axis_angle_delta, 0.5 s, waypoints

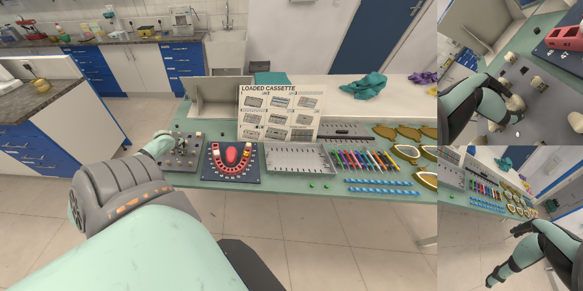R 439 -224 1041, 0 0 -100, 100 0 0, 81, tips 13 -10 103, 18 89 104, 3 90 105. L 233 609 825, 0 0 -100, -70 -72 0, 16, tips 13 -19 104, 13 -58 106, 5 -36 63. Base. Head 52 45. Camera 77 66 1429, 39 55 -74, 78 -62 -5

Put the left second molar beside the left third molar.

left position: 0.1 0.0 1.2; gripper: 0.0; thumb: 0.1 -1.5 -0.4; index: 0.2 1.4 -0.4; middle: 0.0 0.0 -0.5
base: 0.0 0.0 0.0
head: -0.1 0.0
